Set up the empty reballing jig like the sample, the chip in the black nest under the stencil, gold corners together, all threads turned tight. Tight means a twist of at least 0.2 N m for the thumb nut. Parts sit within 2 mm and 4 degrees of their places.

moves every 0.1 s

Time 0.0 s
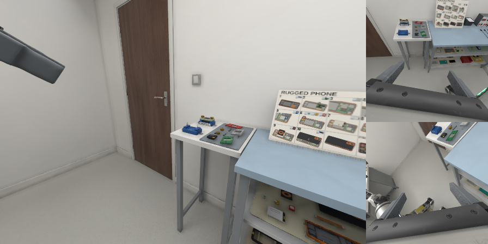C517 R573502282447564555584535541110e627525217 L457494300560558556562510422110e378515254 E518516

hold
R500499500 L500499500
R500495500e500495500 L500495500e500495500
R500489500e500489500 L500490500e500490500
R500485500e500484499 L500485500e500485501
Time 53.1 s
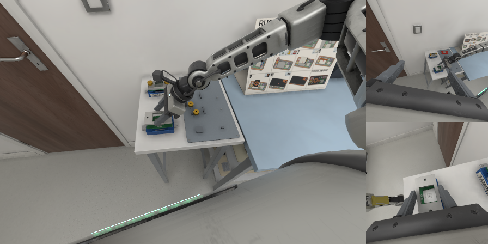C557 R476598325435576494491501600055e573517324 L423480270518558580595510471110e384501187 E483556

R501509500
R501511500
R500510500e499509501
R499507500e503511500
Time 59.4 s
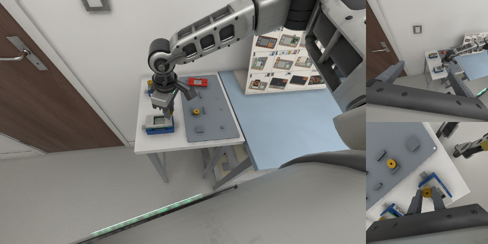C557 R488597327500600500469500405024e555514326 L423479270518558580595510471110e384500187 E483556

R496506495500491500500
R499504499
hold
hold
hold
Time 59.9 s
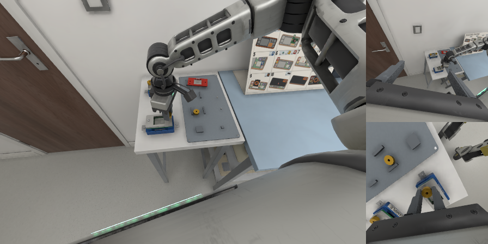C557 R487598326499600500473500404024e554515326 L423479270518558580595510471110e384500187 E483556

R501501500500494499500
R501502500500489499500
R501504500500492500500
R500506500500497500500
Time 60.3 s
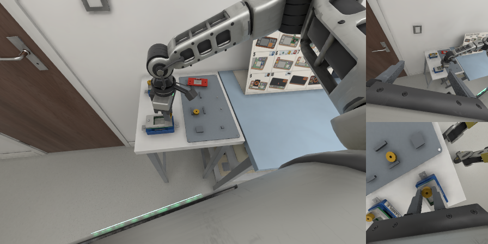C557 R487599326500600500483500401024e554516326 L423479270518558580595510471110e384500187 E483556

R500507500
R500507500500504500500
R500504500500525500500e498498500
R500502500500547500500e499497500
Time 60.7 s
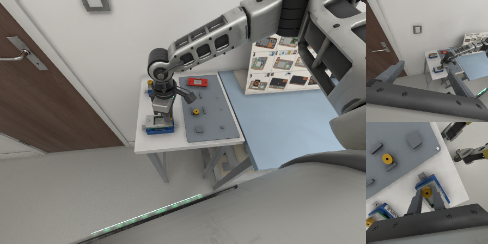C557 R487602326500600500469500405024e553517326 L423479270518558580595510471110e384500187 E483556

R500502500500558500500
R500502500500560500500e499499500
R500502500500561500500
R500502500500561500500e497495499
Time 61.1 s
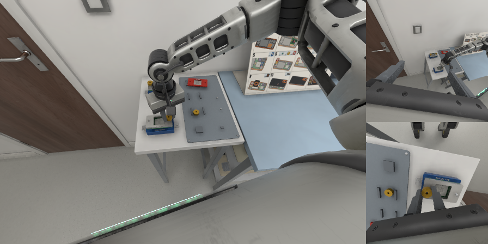C557 R487602326500600500407500463024e552516326 L423480270518558580595510471110e383501187 E483556

R500502500500560500500
R500502500500560500500
R500502500500561500500
R500501500500561500500
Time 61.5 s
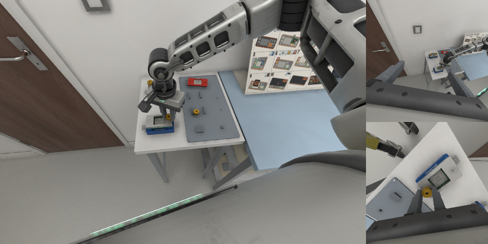C557 R487601326500600500413500549024e552514326 L423479270518558580595510471110e384500187 E483556

R500501500500560500500
R500501500500560500500e495494499
R500501500500560500500
R499501500500560500500
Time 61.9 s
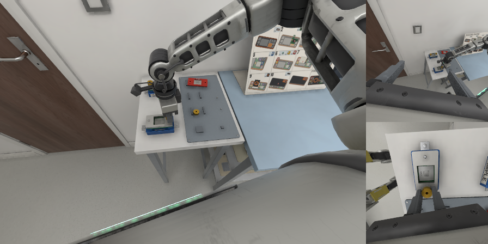C557 R488602326500600500484500599024e551512326 L423480270518558580595510471110e384501187 E483556

R499501500500560499500
R499501501500560500500
R500501501500560500500e496495499
R500501501500560500500
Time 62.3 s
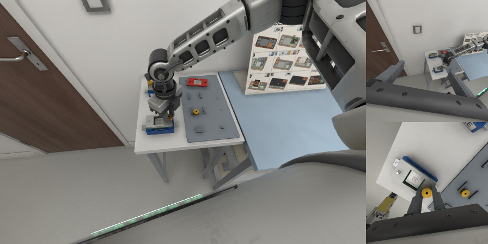C557 R488602326500600500567500574024e550511325 L423480270518558580595510471110e384501187 E483556

R500501501500560500500
R500501501500560500500
R500501501500560500500e494492498
R500501501500560500500
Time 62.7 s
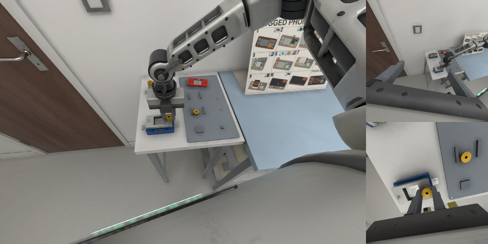C557 R487602326500600500600500494024e548508325 L423480270518558580595510471110e383501187 E483556

R500501501500560500500
R500501501500559500500
R500501501500559500500
R500501501500556500500e492490496
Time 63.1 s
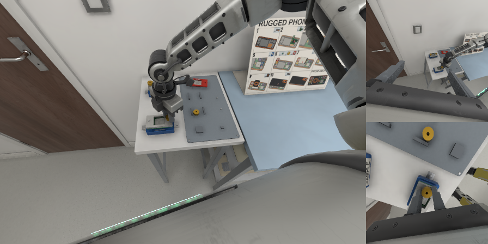C557 R487602326500600500559500419024e546506324 L423480270518558580595510471110e383501187 E483556

R500501501500536500500
hold
hold
hold
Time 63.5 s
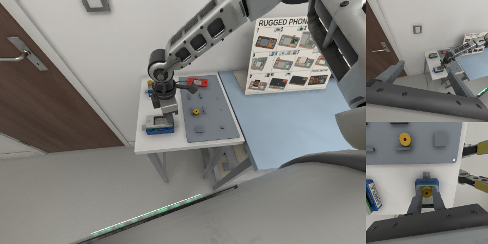C557 R487602326500600500530500405024e545503323 L423480270518558580595510471110e384501187 E483556

R500501501500475500510
R500501501500450500509
R500501501500441500500
R500500499500440500500
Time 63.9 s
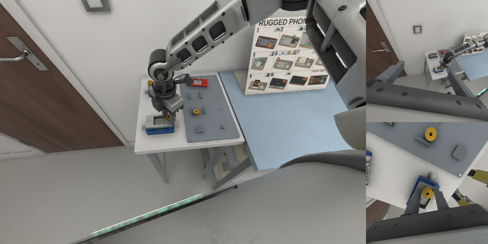C557 R487602326500600500577500437033e547506324 L423480270518558580595510471110e384501187 E483556

R500499499500440500500
R500500500500440500500
R500500500500440500500
R500500500500441500500e502503501
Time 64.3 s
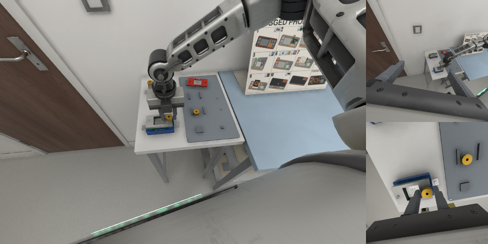C557 R487602326500600500598500521033e549510325 L423480270518558580595510471110e384501187 E483556

R500500500500441500500
R500500500500440500500
R500500500500440500500
R500500500500441500500
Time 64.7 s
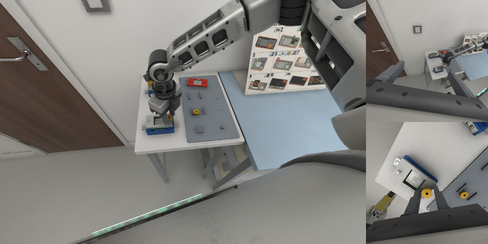C557 R487602326500600500545500589033e550512326 L423480270518558580595510471110e383501187 E483556

R500500500500441500500e501502500
R500500500500440500500
R500500500500440500500
R500500500499440500500
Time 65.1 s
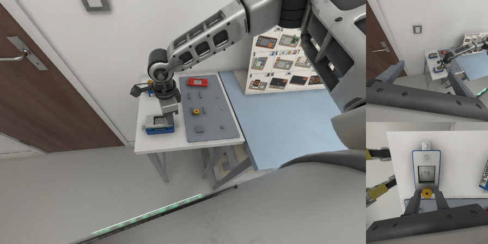C557 R487602326500600500459500591033e551513326 L423479270518558580595510471110e384500187 E483556

R500500500499440500500
R500500500500441500500e500500500
R500500500500441500500
R500500500500440500500
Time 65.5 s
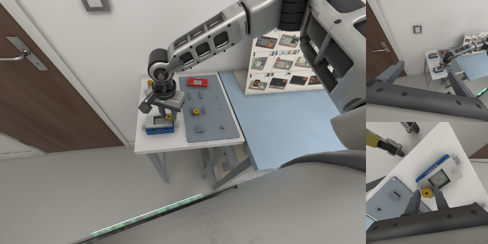C557 R487602326500600500403500525033e552514326 L423479270518558580595510471110e384500187 E483556

R500500500500440500500
R500500500500440500500
R500500500500441500500e500500500
R500500500500441500500
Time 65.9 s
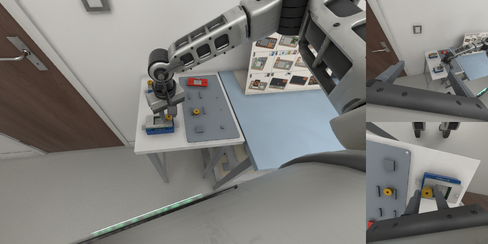C557 R487602326500600500420500441033e553516326 L423479270518558580595510471110e384500187 E483556

R500500500500440500500
R500500500500444500467
R500500500500465500500
hold
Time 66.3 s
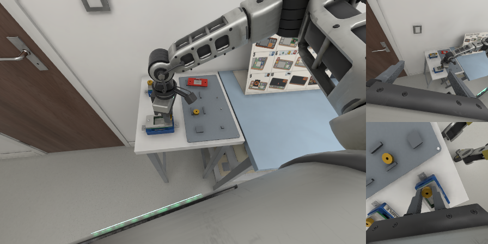C557 R487602326500600500481500402025e553517326 L423479270518558580595510471110e384500187 E483556

R500500500500498500500
R500500500500504500500
R500500500500523500500
R500500500500544500500e499497500
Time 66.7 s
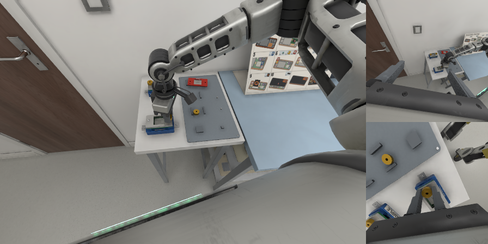C557 R487602326500600500469500405025e553517326 L423479270518558580595510471110e384500187 E483556

R500500500500554500500
R500500500500555500500e497494499
R500500500500556500500
R500500500500556500500
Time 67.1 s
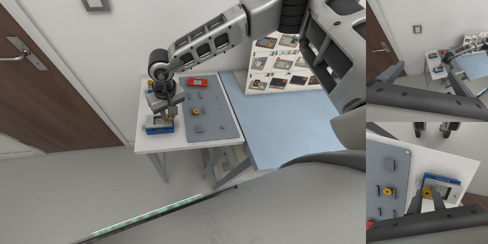C557 R487602326500600500409500458025e552515326 L423479270518558580595510471110e384500187 E483556

R500500500500555500500
R500500500500555500500
R500500500500556500500e499497500
R500499500500556500500
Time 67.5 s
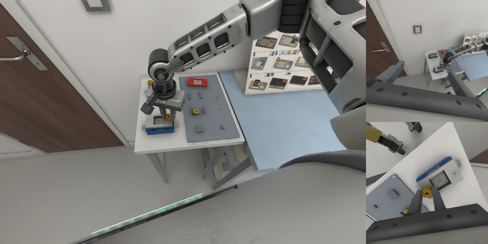C557 R487602326500600500408500538025e552515326 L423480270518558580595510471110e384501187 E483556

R500499500500556500500
R500499500500556500500e498495499
R500499500500556500500
R500499500500556500500
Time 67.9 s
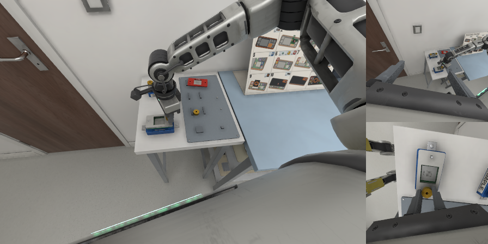C557 R488602326500600500466500594025e551513326 L423480270518558580595510471110e384501187 E483556

R500499500500555500500e497495499
R500499500500555500500
R500499501500556500500
R500499501500556500500
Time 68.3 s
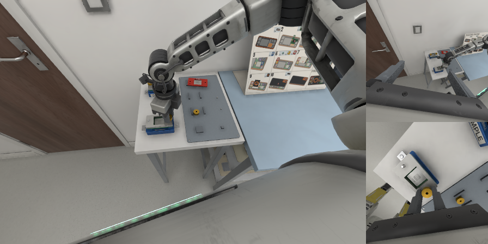C557 R488602326500600500547500588025e551512326 L423480270518558580595510471110e384501187 E483556

R500499501500556500500e497494499
R500499501500556500500
R500499501500556500500
R500499501500556500500e495493498
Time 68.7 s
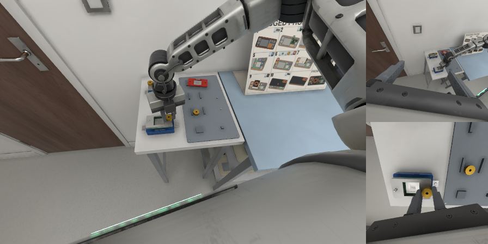C557 R488602326500600500597500524025e549510325 L423480270518558580595510471110e383501187 E483556

R500499501500555500500
R500499501500555500500
R500499501500556500500
R500499501500556499500
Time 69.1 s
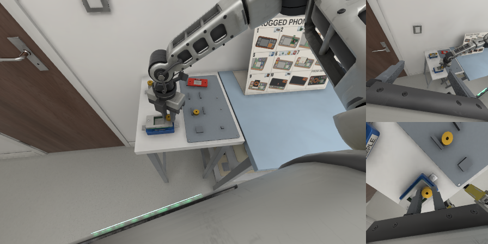C557 R487602326500600500583500445025e548507324 L423480270518558580595510471110e384501187 E483556

R500499501500556499500e493491497
R500499501500552500500
R500499501500532500500
R500499501500512500500
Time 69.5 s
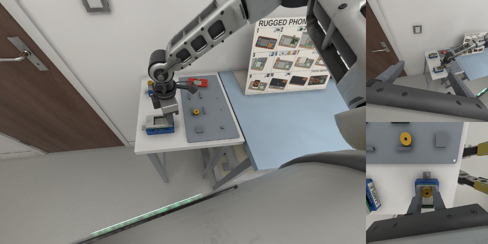C557 R487602326500600500529500404025e545504324 L423480270518558580595510471110e384501187 E483556

hold
hold
R500499501500475500510
R500499501500451500508
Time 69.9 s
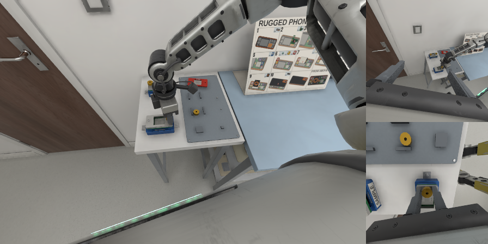C557 R487602326500600500540500409035e546505324 L423480270518558580595510471110e384501187 E483556

R501500499500442500500
R501500499500442500500
R500500499500442500500e502504501
R500501500500441500500
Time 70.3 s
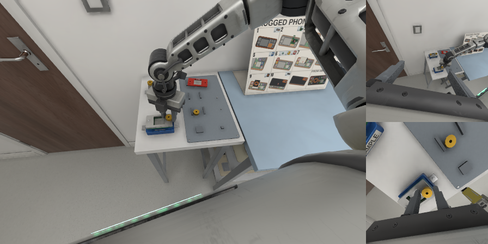C557 R488602326500600500596500471033e548508325 L423480270518558580595510471110e383501187 E483556

R500500500500441500500
R500500500500442500500
R500500500500442500500
R500500500500442500500
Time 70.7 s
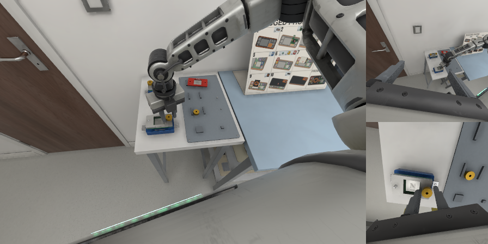C557 R487602326500600500583500555033e550511325 L423480270518558580595510471110e384501187 E483556

R500500500500441500500e503504501
R500501500500441500500
R500500500500442500500
R500500500500442500500e501501500
